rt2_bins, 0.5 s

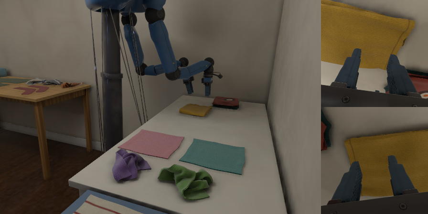R 542 -169 927, 3 -4 -100, -75 -67 0, 44. L 456 -73 928, 20 -23 -95, 74 67 -1, 44. Base. Camera -511 -1451 1287, 44 85 -28, 89 -45 2

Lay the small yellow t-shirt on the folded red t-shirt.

0 128 128 128 128 128 128 135 128 128 128 128 128 128 136 68 109 128
